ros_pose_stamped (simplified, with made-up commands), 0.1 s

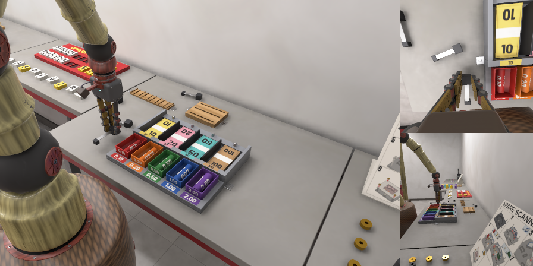R 272 321 44, 0 2 -100, 40 -92 -1, 23. Base. Camera 93 -507 630, 43 68 -60, 86 -51 4
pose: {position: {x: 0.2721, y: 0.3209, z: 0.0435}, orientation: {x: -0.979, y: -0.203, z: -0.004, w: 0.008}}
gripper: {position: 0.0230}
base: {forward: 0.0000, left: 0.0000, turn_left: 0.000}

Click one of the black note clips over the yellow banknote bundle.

pose: {position: {x: 0.2836, y: 0.3185, z: 0.0863}, orientation: {x: -0.979, y: -0.203, z: -0.002, w: 0.006}}
gripper: {position: 0.0127}
base: {forward: -0.0001, left: -0.0001, turn_left: 0.000}
